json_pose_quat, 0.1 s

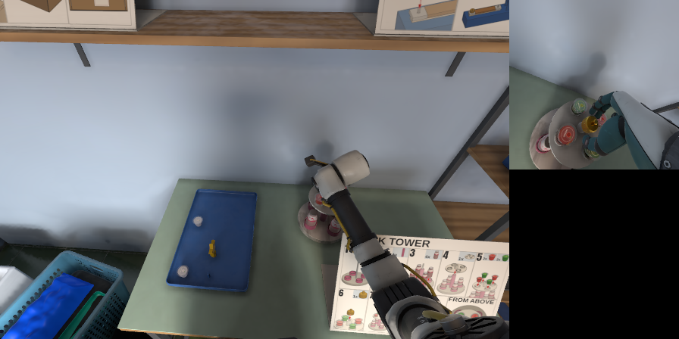R 500 -467 194, 0 0 -100, 75 -66 0, 41, tips 15 19 124, 24 75 126, 6 75 125, -10 40 66, -21 39 60. Base. Head -20 43. Camera 81 -34 802, 68 -25 -69, -35 -94 0
{"arm": {"position": [0.500, -0.467, 0.194], "rotation": [0.001, 0.911, 0.412, 0.000], "gripper": 0.041, "thumb": [0.015, 0.019, 0.124], "index": [0.024, 0.075, 0.126], "middle": [0.006, 0.075, 0.125], "ring": [-0.010, 0.040, 0.066], "little": [-0.021, 0.039, 0.060]}, "base": [0.000, 0.000, 0.000], "head": [-0.352, 0.752]}

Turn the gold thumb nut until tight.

{"arm": {"gripper": 0.032, "thumb": [0.015, 0.024, 0.124], "index": [0.024, 0.069, 0.126], "middle": [0.006, 0.070, 0.125], "ring": [-0.010, 0.041, 0.065]}, "base": [0.000, 0.000, -0.001]}
